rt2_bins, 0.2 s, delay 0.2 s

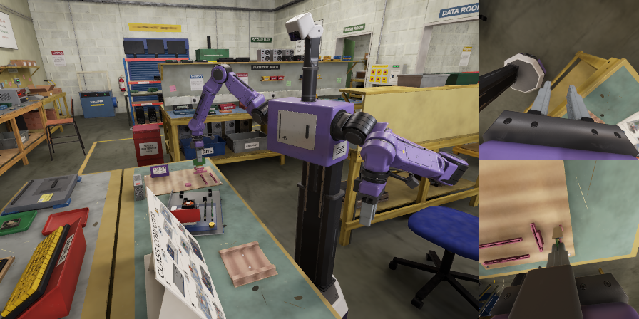R 240 -611 64, -1 0 -100, -35 -94 0, 1. L 329 419 176, 0 0 -100, 99 17 0, 33. Base. Camera 1037 675 599, -62 -71 -34, -75 66 -2

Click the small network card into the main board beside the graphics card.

0 153 157 143 128 128 124 254 128 128 128 128 128 128 166 128 128 128
